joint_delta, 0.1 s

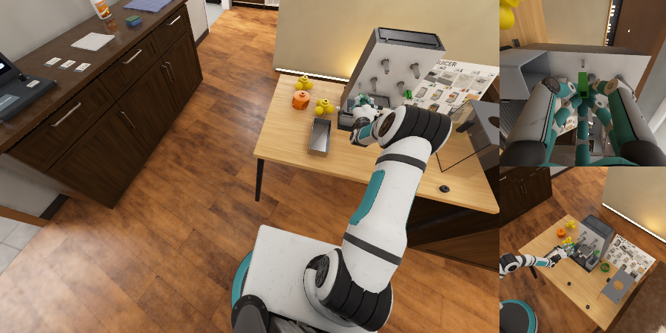R joints 10 57 86 -7 -54 55, 892 -127 205, 100 -8 0, -7 -78 62, 13, tips 0 -22 145, 20 -4 145, 5 5 146, -8 12 145, -7 -3 146. Torso joints 604. Base. Head 16 58. Camera 10 205 816, 51 15 -85, 28 -96 0

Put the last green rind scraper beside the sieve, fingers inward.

R493522452513529526487t500509495i490493496m485492491r506492495l513513489 B500500500
